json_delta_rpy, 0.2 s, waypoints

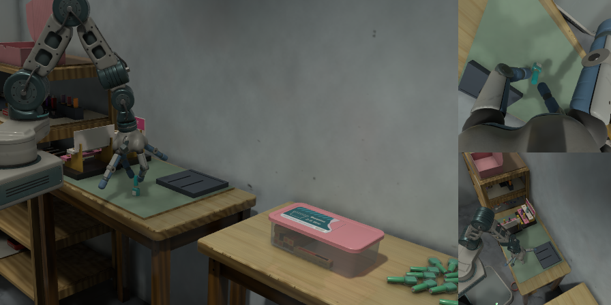R 422 -134 81, 16 -5 -99, 26 97 0, 25, tips 0 -22 158, 124 0 138, 0 22 157, -124 0 138. Camera -843 -1136 635, 85 45 -28, 48 -88 4

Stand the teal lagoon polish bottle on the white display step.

{"arm": {"position": {"x": 0.9, "y": -0.5, "z": -5.1}, "rotation": {"roll": 0.2, "pitch": -0.4, "yaw": -0.8}, "grip": 0.16, "thumb": {"thumb_x": 0.0, "thumb_y": 0.2, "thumb_z": -0.4}, "index": {"index_x": -0.6, "index_y": 0.0, "index_z": -0.5}, "middle": {"middle_x": 0.0, "middle_y": 0.4, "middle_z": -0.2}, "ring": {"ring_x": -0.7, "ring_y": 0.0, "ring_z": 0.2}}}
